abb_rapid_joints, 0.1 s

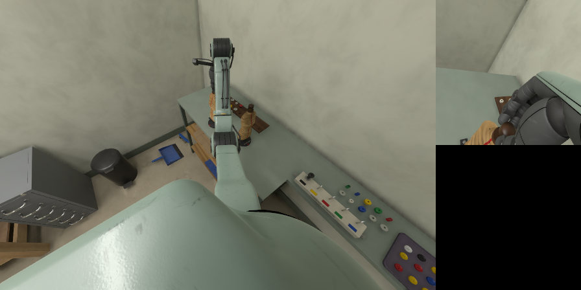R joints -58 56 80 0 -99 8, 457 646 279, -7 5 -100, 62 79 0, 17, tips 19 37 149, 30 71 149, 9 75 150, -14 51 67. Torso joints 549. Base. Head 55 55. Camera 71 58 738, 33 47 -82, 82 -57 0
MoveAbsJ [-57.7,56.0,80.0,0.4,-98.9,7.8], vmax, fine, tool0;
g_MoveTo 16.8;
Set_thumb [18.6,36.9,148.6];
Set_index [30.1,70.6,149.1];
Set_middle [8.7,75.1,150.0];
Set_ring [-14.2,51.5,67.1];
Set_torso [548.6];
Set_base [0.0,0.0,0.0];
Set_head [55.1,55.0];

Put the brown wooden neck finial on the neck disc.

MoveAbsJ [-63.2,57.3,77.0,-17.2,-100.5,22.1], vmax, fine, tool0;
g_MoveTo 1.9;
Set_thumb [21.2,56.1,142.8];
Set_index [28.6,63.8,146.7];
Set_middle [8.2,64.6,145.7];
Set_ring [-14.2,51.5,67.0];
